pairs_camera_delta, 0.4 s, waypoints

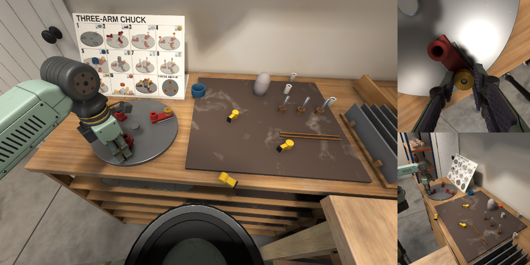R -237 55 508, 0 63 77, 76 51 -41, 27. Camera 1338, 0 -63 -78

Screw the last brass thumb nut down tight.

position x=+1 y=-1 z=+1 rotation rx=+0.0 ry=+30.8 rz=+38.0 grip=-8
